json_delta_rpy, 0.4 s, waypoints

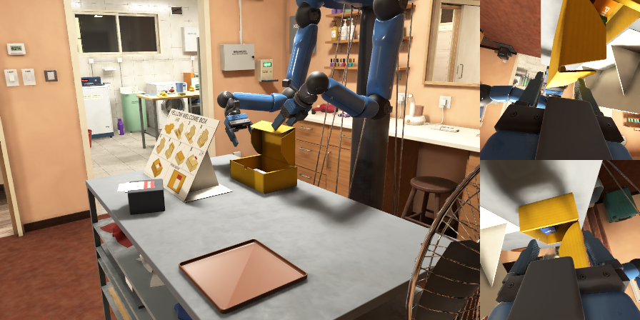R 468 -146 974, 0 71 -70, -100 3 3, 90. L 435 58 1066, 9 -71 -70, 99 12 1, 64. Base. Camera 1301 1164 1316, -50 -82 -26, -85 53 -3

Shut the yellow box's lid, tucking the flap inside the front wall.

{"right": {"position": {"x": 35.5, "y": 25.1, "z": -39.7}, "rotation": {"roll": -15.3, "pitch": -1.4, "yaw": 3.4}, "grip": 1.00}, "left": {"position": {"x": -1.5, "y": 0.6, "z": -2.2}, "rotation": {"roll": 0.0, "pitch": 0.4, "yaw": 0.0}}, "base": {"forward": 0.0, "left": -0.1, "turn_left": 0.0}}
